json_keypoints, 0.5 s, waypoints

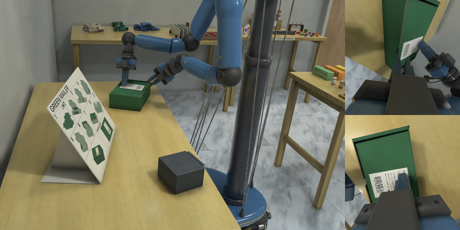R 523 -23 92, 2 34 -94, 100 -4 1, 0. L 389 -23 111, 73 -28 -63, 65 -2 76, 13. Base. Camera 128 1596 671, 8 -91 -41, -99 -11 6
{"right": {"points": [521.3, -63.6, 204.5, 513.5, -22.2, 91.7, 533.4, -22.9, 91.8]}, "left": {"points": [301.5, 11.3, 185.9, 399.3, -22.9, 123.3, 377.8, -22.2, 98.0]}, "base": [0.0, 0.0, 0.000]}

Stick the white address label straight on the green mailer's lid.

{"right": {"points": [485.5, -62.5, 204.3, 477.5, -21.2, 91.5, 497.5, -21.9, 91.6]}, "left": {"points": [305.9, 86.6, 237.2, 404.9, 52.5, 168.9, 350.2, 54.5, 124.8]}, "base": [0.1, 0.1, 0.000]}
